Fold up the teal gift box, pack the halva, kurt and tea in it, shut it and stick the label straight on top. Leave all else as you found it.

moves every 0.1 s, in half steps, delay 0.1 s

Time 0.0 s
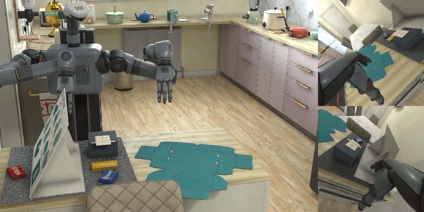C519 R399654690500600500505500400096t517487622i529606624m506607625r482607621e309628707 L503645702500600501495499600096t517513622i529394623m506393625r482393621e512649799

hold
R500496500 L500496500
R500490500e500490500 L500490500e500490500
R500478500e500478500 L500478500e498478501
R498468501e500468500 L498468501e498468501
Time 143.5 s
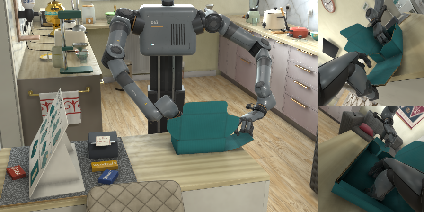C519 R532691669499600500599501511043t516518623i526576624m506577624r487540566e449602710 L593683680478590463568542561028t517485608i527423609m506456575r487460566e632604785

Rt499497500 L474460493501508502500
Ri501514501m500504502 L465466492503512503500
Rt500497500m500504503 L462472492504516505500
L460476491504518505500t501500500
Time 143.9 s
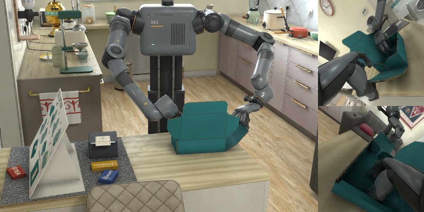C519 R532691669499600500599501511044t516516623i526576624m506577624r487540566e449603710 L586674680474590466572542556028t517484608i527423609m506456575r487460566e634600782

Rt501500500 L455478492504520505500e501494476
R497528500t501501500 L455480492505522503500
Rt501502500 L455482492505522503500
Rm500505502 L452488492505522503500
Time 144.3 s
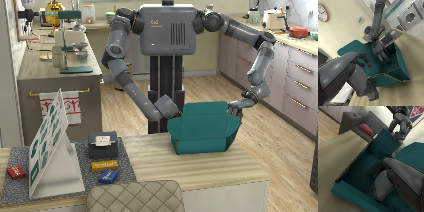C519 R532690669500600500599500512045t517516623i526578625m506577625r487540566e449603710 L574668680466590474579542544028t517485608i527423609m506456575r487460566e634599777

L451492493505524503500
Rm500505502 L455496492505524503500
L472498491504514502500
L492502493503504500500
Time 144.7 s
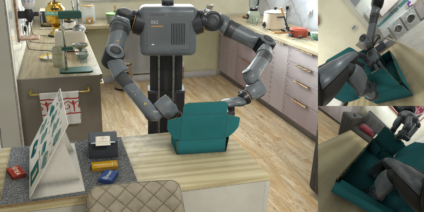C519 R532690669500600500599500511044t517517623i526578625m506577625r487540566e449603710 L564666679461591483585542532028t518485608i527423609m506456575r487460566e632602770

Ri501511500 Lt501499500
hold
hold
hold
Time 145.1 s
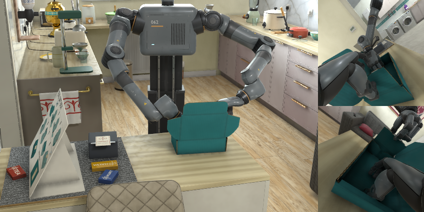C519 R532690669500600500599500511045t517517623i526579625m506577625r487540566e449603710 L564666680461591483585542532027t518484608i527423609m506456575r487460566e632602770

Ri501509500 L502504493
L504504492t499500500
Ri501507500m500505501
hold
Rt500501500i500505500m500503501
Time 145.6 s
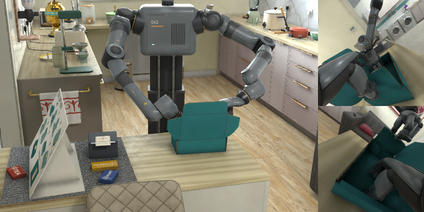C519 R532691669499600500599501511046t517517623i527580624m506577624r487540566e449603710 L565666679461591483585542532028t517484608i527423609m506456575r487460566e631603770

Rt500505500i500499500m500498500
Rt500510499i500495500m500495499r500500497 L492506493501502502500
Rt501515498i499493500m500493499 L475508492501504502500
Rt501514498m500495499r500500497 L464512490503506500500e492506478
Rt501508499m500499500r500500497 L461514490503506497500
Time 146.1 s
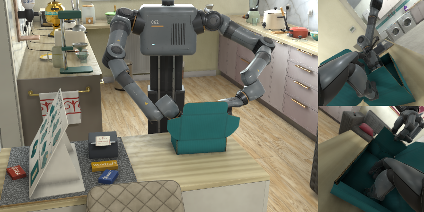C519 R533691670499600500599501511030t517527622i526576624m506571623r487540563e450603710 L560667679460591485585542530028t517484608i527423609m506456575r487460566e630604767

Rt500498501m500502501r500500497 L461518490503504495500
Rt499488502i500502501m500506501r500500504 L461522490504502492500
Rt499486502m500506501 L482508494504500492500
Rt499484501i500503501m500506501 L500496497
